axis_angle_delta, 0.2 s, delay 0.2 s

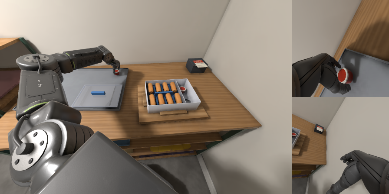R 399 -315 389, 0 0 -100, 100 0 0, 81, tips 13 -10 103, 18 89 104, 3 90 105, -11 90 102, -24 88 86. L 542 587 38, -5 17 -98, -97 -26 0, 33, tips 13 -8 104, 12 -71 105, 5 -37 62, -9 -34 55, -18 -32 50. Base. Head 33 48. Camera 118 44 467, 56 36 -75, 54 -84 0

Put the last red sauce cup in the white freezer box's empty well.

right rotation: 0.71 0.71 -0.05 0.1
left position: 0.0 0.0 -0.3; rotation: 0.22 -0.86 -0.46 0.1; gripper: 2.3; thumb: 0.0 -0.8 0.0; index: 0.0 0.8 0.0; middle: 0.0 0.1 0.0; ring: 0.0 0.0 -0.1; little: -0.1 0.0 0.0
base: 0.0 0.0 0.0
